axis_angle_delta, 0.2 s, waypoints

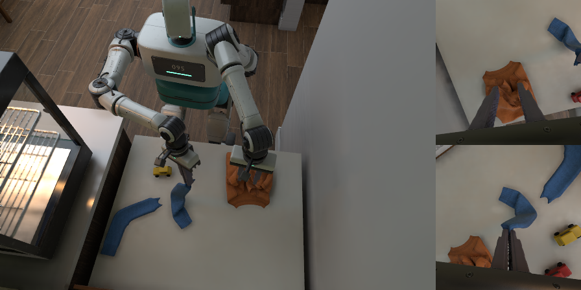R 517 127 870, 20 17 -97, -44 -87 -24, 3. L 489 330 932, 0 0 -100, -3 -100 0, 40. Base. Camera 888 299 1829, -49 -9 -87, -21 98 1

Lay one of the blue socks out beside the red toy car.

right position: -1.7 0.1 -1.8; rotation: -0.42 0.84 0.34 3.0; gripper: 0.0
left rotation: 0.20 -0.81 -0.55 0.1
base: 0.0 0.0 0.0
